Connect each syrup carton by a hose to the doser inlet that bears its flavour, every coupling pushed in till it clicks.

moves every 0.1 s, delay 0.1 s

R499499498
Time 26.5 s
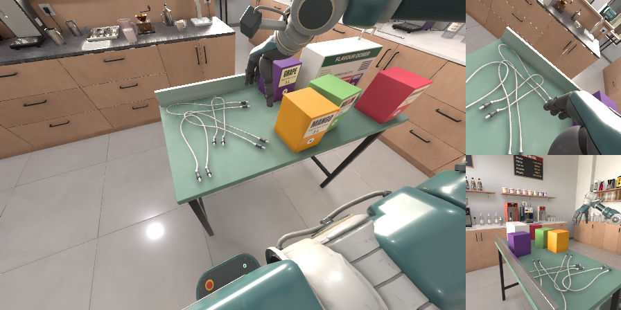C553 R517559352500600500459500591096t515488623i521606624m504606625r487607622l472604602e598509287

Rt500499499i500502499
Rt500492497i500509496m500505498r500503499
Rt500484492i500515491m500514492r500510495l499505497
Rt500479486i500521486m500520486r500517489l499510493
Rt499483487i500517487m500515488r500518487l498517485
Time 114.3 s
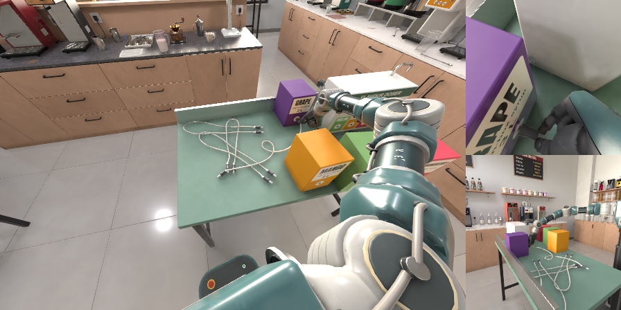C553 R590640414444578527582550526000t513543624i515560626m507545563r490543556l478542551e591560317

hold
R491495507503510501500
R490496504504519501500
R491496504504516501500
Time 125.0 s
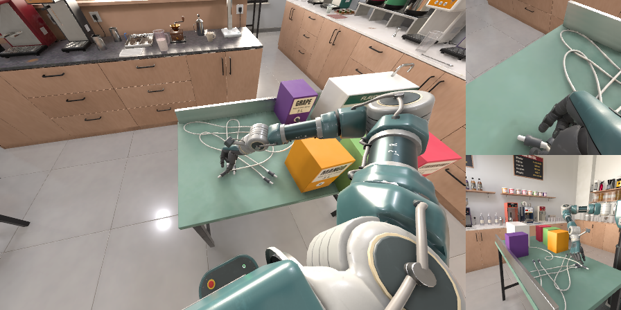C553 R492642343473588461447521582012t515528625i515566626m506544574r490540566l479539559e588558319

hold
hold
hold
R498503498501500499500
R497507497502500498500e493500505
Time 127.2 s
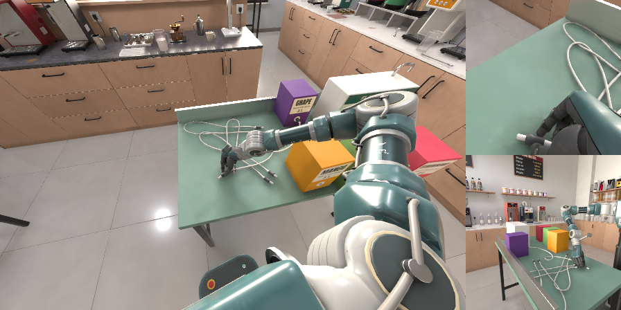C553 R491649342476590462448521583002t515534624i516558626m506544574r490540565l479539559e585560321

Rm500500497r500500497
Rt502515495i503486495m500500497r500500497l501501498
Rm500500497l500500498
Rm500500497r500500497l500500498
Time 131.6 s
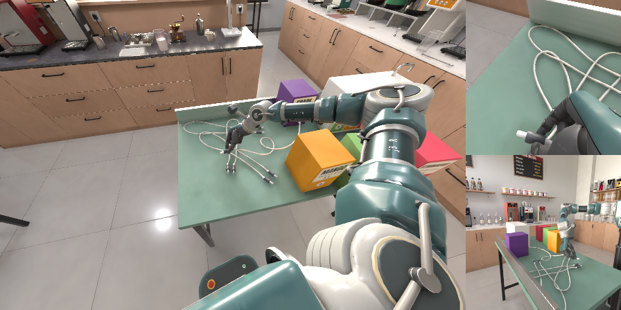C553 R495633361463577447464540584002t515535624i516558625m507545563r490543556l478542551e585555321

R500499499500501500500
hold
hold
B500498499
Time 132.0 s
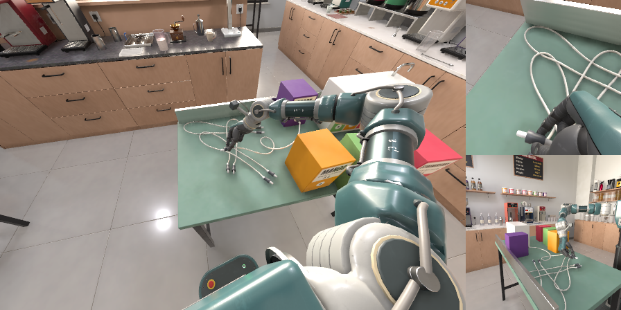C553 R495632363462575447465542584002t515535624i516558625m507545563r490543556l478542551e585555321

B499494499
B497488498
B496481497
B495474496
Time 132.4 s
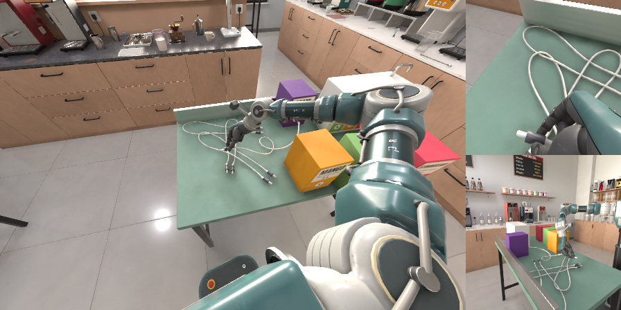C553 R496632363462575447465542584002t515535624i516558625m507545563r490543556l478542551e586555321

B494469496
B492464495
B491460494
B491456494
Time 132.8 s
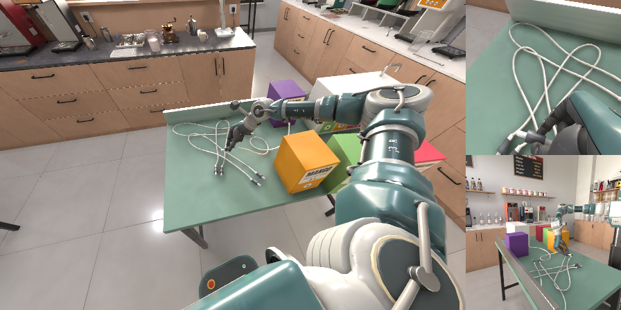C553 R496632363462575447465542584002t515535624i516558625m507545563r490543556l478542551e585555321

B490453493
B490450493
B489448493
B489448493
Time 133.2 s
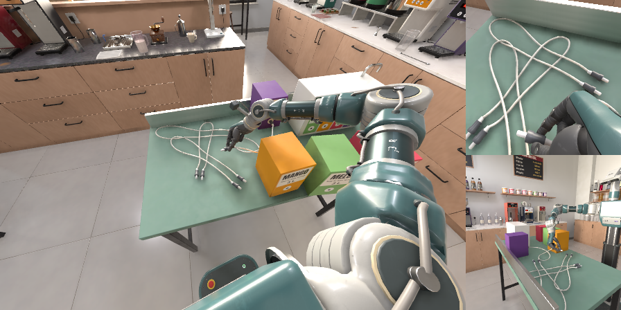C553 R496632363462575447465542584002t515535624i516558625m507545563r490543556l478542551e585555321

B489448492
B489450492
B489451493
B490454494
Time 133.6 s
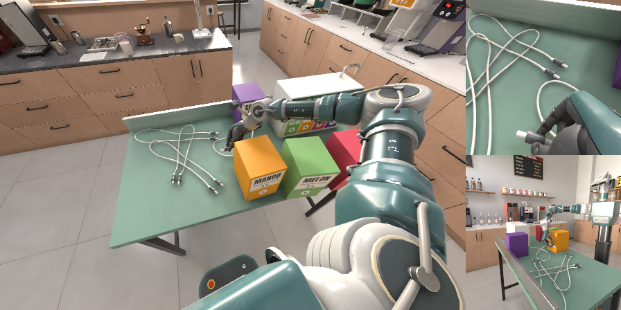C553 R495632362462575447465542584002t515535624i516558625m507545563r490543556l478542551e585555321

B491457494
B492461494
B493465495
B494471496
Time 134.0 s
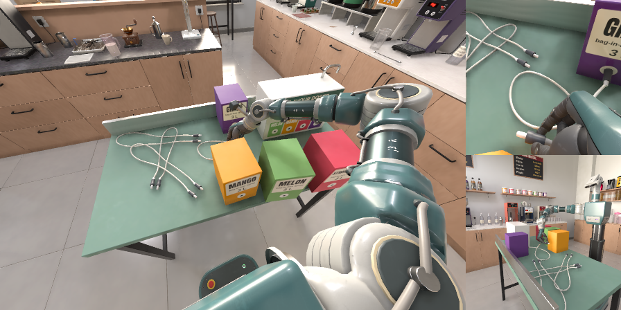C553 R495632362462575447465542584002t515535624i516558625m507545563r490543556l478542551e584555321

B495477497
B496483497
B498489498
hold
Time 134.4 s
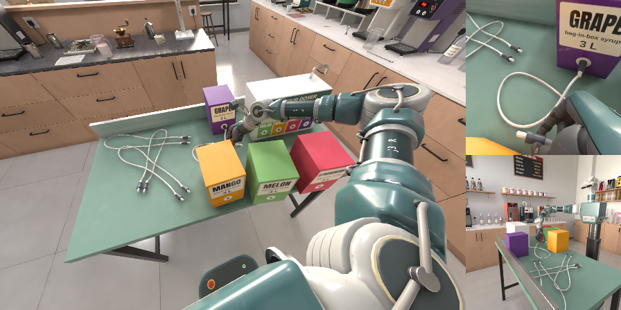C553 R495632362462575447465542584002t515535624i516558625m507545563r490543556l478542551e584555321

hold
hold
hold
hold
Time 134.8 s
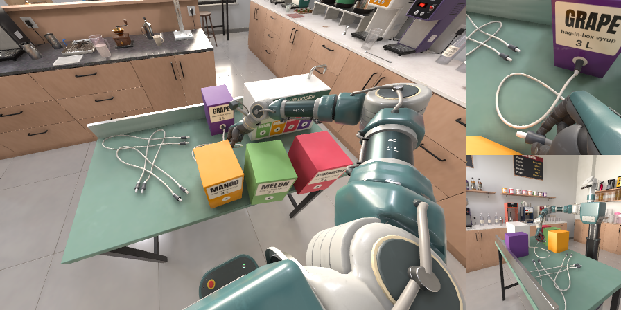C553 R495632362462575447465542584002t515535624i516558625m507545563r490543556l478542551e585555321

hold
hold
hold
hold
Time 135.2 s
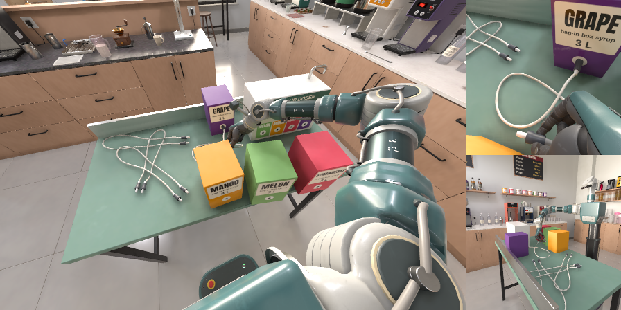C553 R495632363462575447465542584002t515535624i516558625m507545563r490543556l478542551e585555321

R506500500500503500500
R515501502499506500500
R528503505499511499500
R537504508499515499500
R544504510498518499500
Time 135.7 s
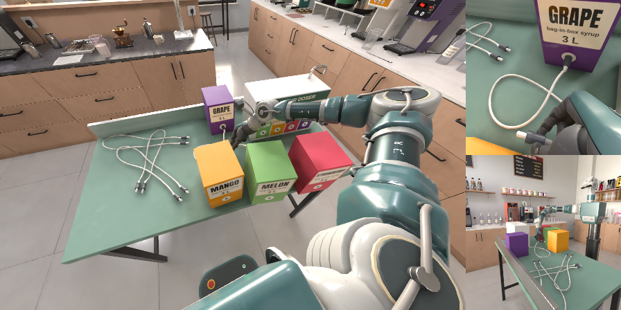C553 R501633364458575449472543586002t515535624i516558625m507545563r490543556l478542551e589555318

R547504512497519499500
R548503513497520499500
R548502514496519499500
R547500515495519500500
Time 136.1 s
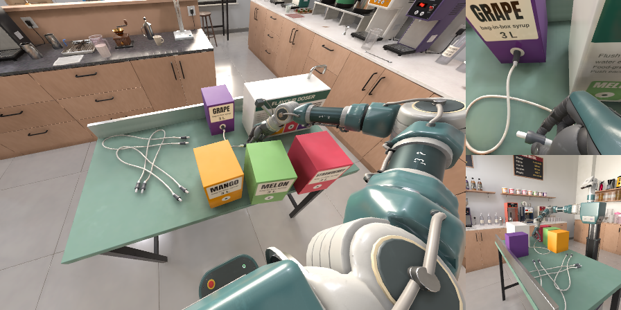C553 R520634370446574460497546589002t515535624i516558625m507545563r490543556l478542551e598556310

R546499516495519500500e512499487
R546498516495519500500e510499488
R547497516495519500500e508499490
R547498515496519501500
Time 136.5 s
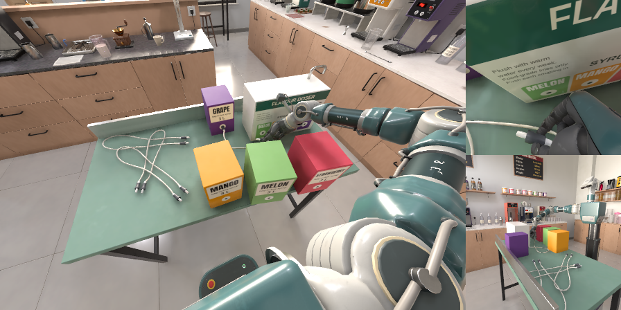C553 R539635377436571471520552583002t515535624i516558625m507545563r490543556l478542551e604556303

R547498515497519501500t505530486i506471486
R547499513498519500500
R547499513499520500500
R546499512500521500500
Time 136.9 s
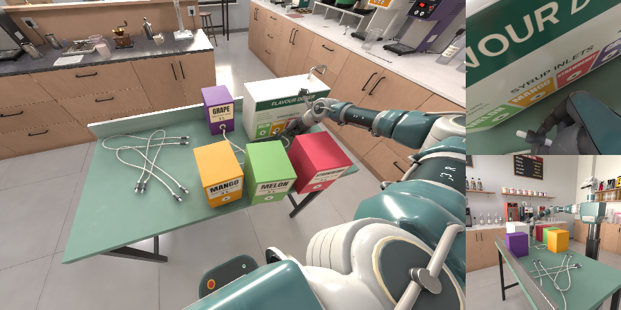C553 R559634385429569486541557571001t516535624i516558626m507545563r490543556l478542551e607557299

R546499512500521500500
R544501510501521499500
R542503508501522499500
R538506505503523498500t503528487i506469485
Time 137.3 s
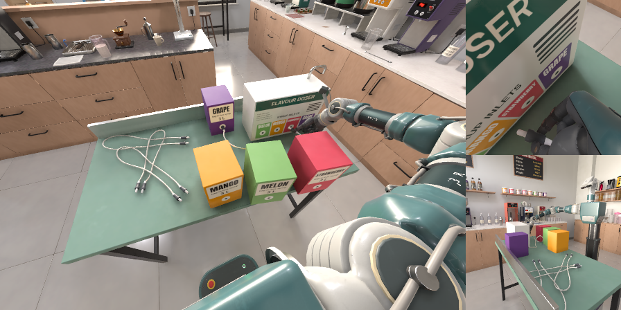C553 R578634391427568508560557556001t516536624i516559626m507545563r490543556l478542551e609557295

R534509503504524498500
R530512501505523497500
R526511500504521497500
R519508500503517497500
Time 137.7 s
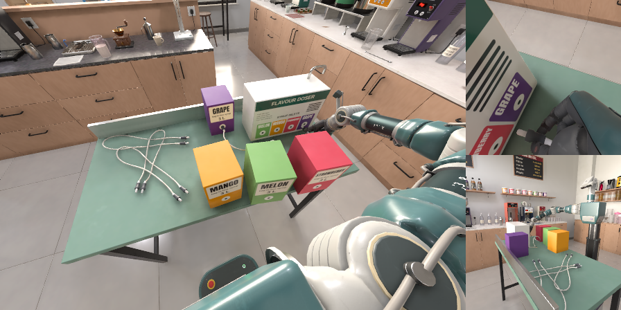C553 R594638394436569534577553536001t517536624i516559626m507545563r490543556l478542551e610558292

R512505499502512498500
R505502499
R501500498501502500500
hold
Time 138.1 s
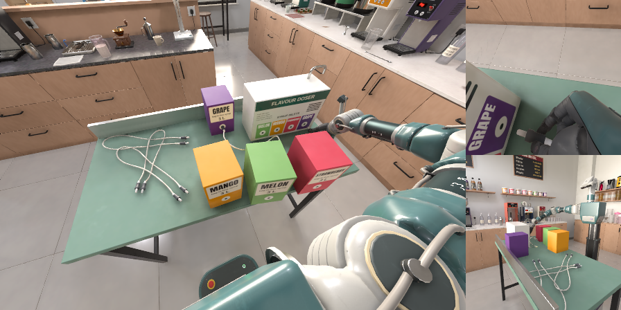C553 R600641395445569546583550524001t517536624i516559626m507545563r490543556l478542551e611558292

R499499498
hold
hold
R498499498
hold
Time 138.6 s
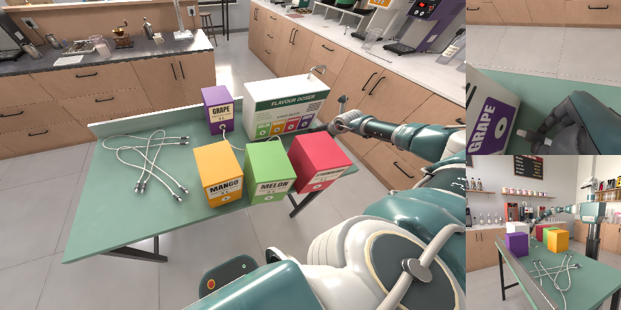C553 R600641395445569547583550524001t517536624i516559626m507545563r490543556l478542551e611558292

R498499498
hold
hold
R498499502498500499500
R497499506497499499500t502527488i506469484
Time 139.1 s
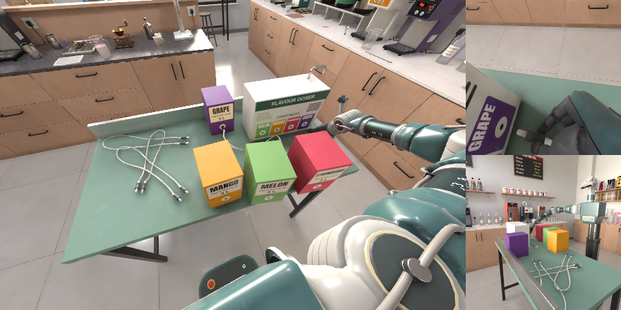C553 R600641395445569547583550523001t517536624i516559626m507545563r490543556l478542551e611558292

R495499509496499499500
R496499508496499499500
R497498504
hold
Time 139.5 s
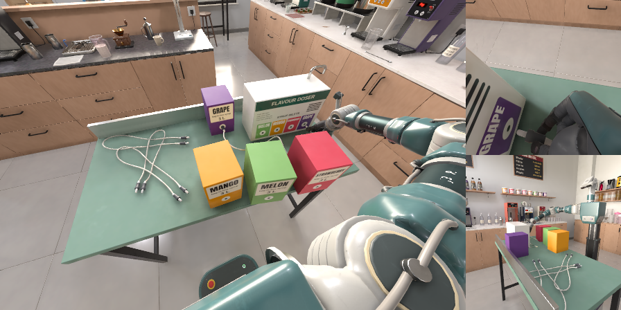C553 R599641399446572542584550522001t516536624i516559626m507545563r490543556l478542551e608558296

hold
hold
hold
hold
R498499503
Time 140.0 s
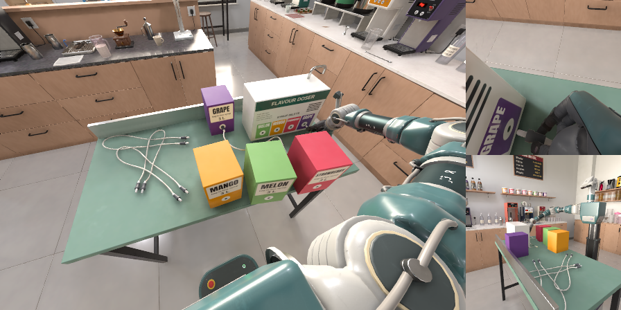C553 R599641399446572542584550522001t516536624i516559626m507545563r490543556l478542551e608558297

R497499508
R496499508
R497499505
R498498502
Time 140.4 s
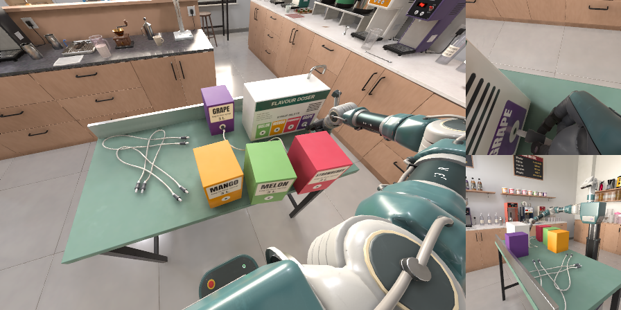C553 R598641402446572542584550522001t516536624i516559626m507545563r490543556l478542551e606559300

R498498502
hold
hold
hold
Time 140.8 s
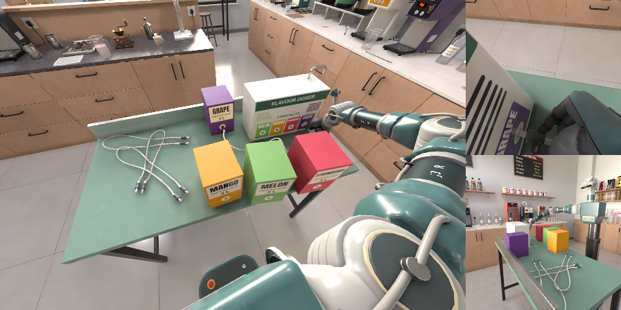C553 R598641403446573542584550522001t516536624i516559626m507545563r490543556l478542551e605559301

hold
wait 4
R498498500
R498498501
hold
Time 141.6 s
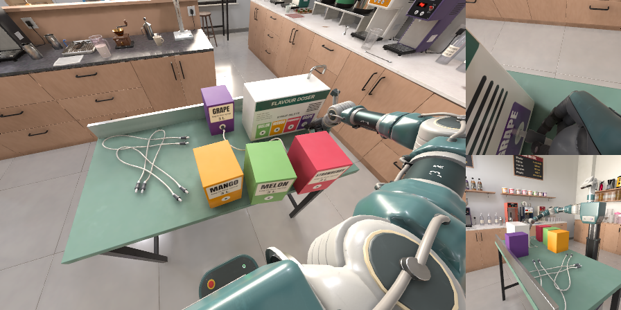C553 R598641404446573542584550522001t516536624i516559626m507545563r490543556l478542551e605559301

hold
R497498502500498500500
R496497504500497500500
R496497506
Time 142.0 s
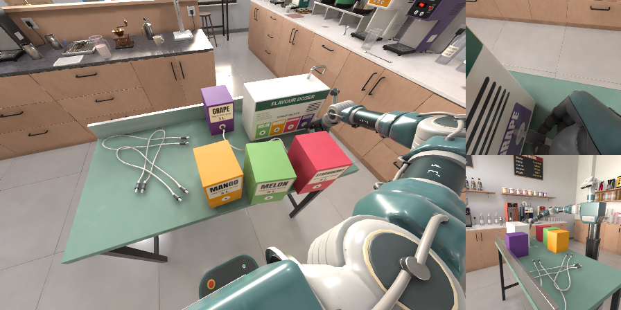C553 R598641405445573541584550523001t515536623i516559626m507545563r490543556l478542551e604559302

R495497505501499500500
R495498503
hold
hold
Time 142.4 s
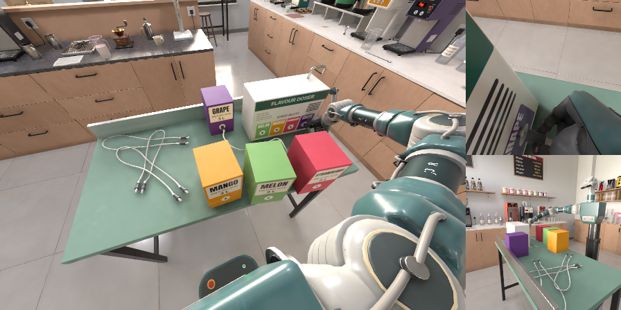C553 R597641406445573540583550524001t515536623i516559626m507545563r490543556l478542551e603559304

R497498498t501514495i503483494
R498499495t499500500i500499500
R499499493499498500500t500499500i500501500
R500499493496496499500i500499500
R502499492495496499500i500499499
